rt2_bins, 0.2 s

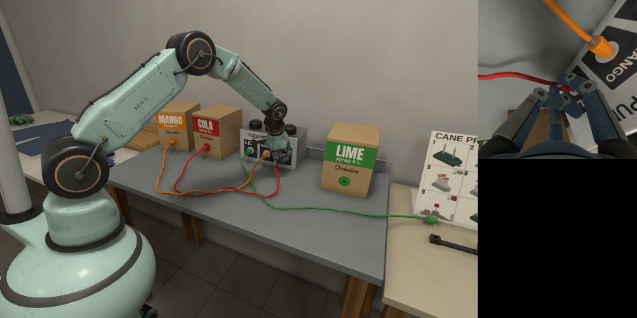R 617 -239 63, 34 0 -94, 94 0 34, 19, tips 0 28 102, 9 3 147, -14 1 148. Base. Camera -274 -561 532, 78 45 -44, 49 -87 -2

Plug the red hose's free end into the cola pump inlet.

0 133 128 128 128 128 128 211 128 128 127 128 128 126 128 128 128 128 128 128
